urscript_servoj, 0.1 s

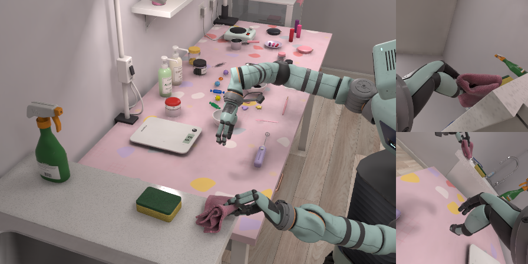R joints 108 74 -54 83 116 -71 16, 734 -219 99, 14 11 -98, 77 61 17, 36, tips 13 15 104, 18 64 105, 3 64 105. L joints 96 34 -17 53 49 0 -4, 918 154 192, 91 -34 -25, -25 3 -97, 0, tips 4 -35 103, 13 -49 106, 5 -38 53. Torso joints 16. Camera 1295 818 917, -34 -76 -56, -92 40 1
servoj([1.8856, 1.2978, -0.9462, 1.4497, 2.0272, -1.2419, 0.2814]) # right
rq_move(142) # right
set_thumb([0.013, 0.015, 0.104]) # right
set_index([0.018, 0.064, 0.105]) # right
set_middle([0.003, 0.064, 0.105]) # right
servoj([1.6703, 0.5969, -0.2935, 0.9215, 0.8516, -0.0048, -0.0713]) # left
rq_move(255) # left
set_thumb([0.004, -0.035, 0.103]) # left
set_index([0.013, -0.049, 0.106]) # left
set_middle([0.005, -0.038, 0.053]) # left
set_torso([0.016])

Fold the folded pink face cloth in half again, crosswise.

rq_move(141) # right
servoj([1.7424, 0.5672, -0.3375, 0.8080, 0.8401, 0.0177, -0.0790]) # left
rq_move(254) # left
set_thumb([0.016, -0.059, 0.091]) # left
set_index([0.019, -0.023, 0.092]) # left
